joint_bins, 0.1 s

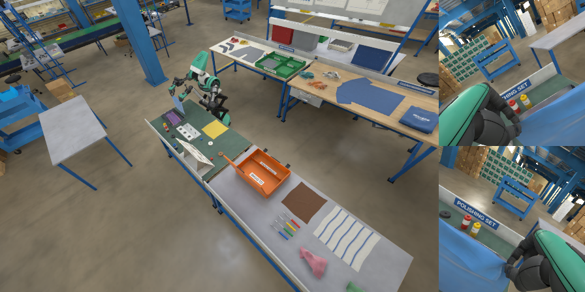R joints 63 42 -33 129 39 -90 52, 526 -112 256, 32 20 -93, 94 6 34, 0, tips 16 45 122, 16 59 124, 7 45 63, -10 43 56, -22 42 51. L joints 64 36 -32 127 37 -93 50, 533 101 271, 33 -19 -92, -94 7 -35, 0, tips 15 -36 124, 17 -49 124, 7 -45 63, -10 -43 56, -22 -42 51. Torso joints 198. Base. Camera 1298 1946 1656, -35 -53 -78, -74 66 -12

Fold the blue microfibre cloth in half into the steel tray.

126 128 128 129 127 128 129 0 128 128 128 128 128 128 128 128 128 128 128 128 128 128 128 127 128 128 128 128 128 128 0 128 128 128 128 128 128 128 128 128 128 128 128 128 128 128 128 128 128 128
